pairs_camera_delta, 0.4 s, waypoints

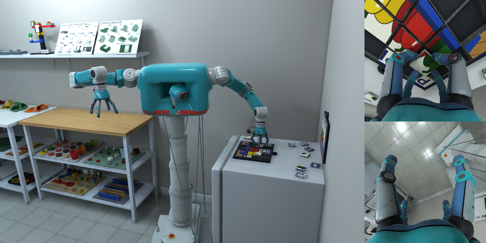R -432 -53 1569, 4 95 31, 99 0 -15, 126, tips 0 -73 123, 72 0 123, 0 72 123, -72 0 123. L 491 147 1810, 4 95 31, -92 -8 37, 40, tips 0 26 123, 27 0 123, 0 -27 123, -26 0 123. Base. Camera 756, -4 -95 -31

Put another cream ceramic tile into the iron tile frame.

R: position x=+0 y=+0 z=+0 index index_x=+0 index_y=+0 index_z=+0 ring ring_x=+0 ring_y=+0 ring_z=+0 | L: position x=+0 y=+3 z=+0 rotation rx=-0.1 ry=+0.0 rz=+0.0 grip=-14 thumb thumb_x=+0 thumb_y=-3 thumb_z=-1 index index_x=-5 index_y=+0 index_z=-1 middle middle_x=+0 middle_y=+5 middle_z=-2 ring ring_x=+4 ring_y=+0 ring_z=-1 | base forward=+0 left=+0 turn_left=+0.0
